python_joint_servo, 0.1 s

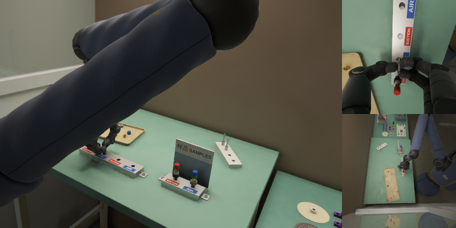R joints 14 128 -7 136 -67 31 1, 422 -526 37, 1 0 -100, -69 73 -1, 2, tips 0 -14 159, 15 13 160, -15 8 159. Torso joints 433. Base. Camera -394 -479 501, 88 -30 -37, -28 -95 9
arm.servo_j([0.249, 2.243, -0.125, 2.367, -1.172, 0.546, 0.023])
arm.gripper.move(0.002)
arm.move_thumb(0.000, -0.014, 0.159)
arm.move_index(0.015, 0.013, 0.160)
arm.move_middle(-0.015, 0.008, 0.159)
torso.move(0.433)
base.move(0.000, 0.000, 0.000)

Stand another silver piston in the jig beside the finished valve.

arm.servo_j([0.246, 2.240, -0.126, 2.369, -1.171, 0.540, 0.026])
arm.gripper.move(0.000)
arm.move_thumb(0.000, -0.011, 0.157)
arm.move_index(0.015, 0.009, 0.158)
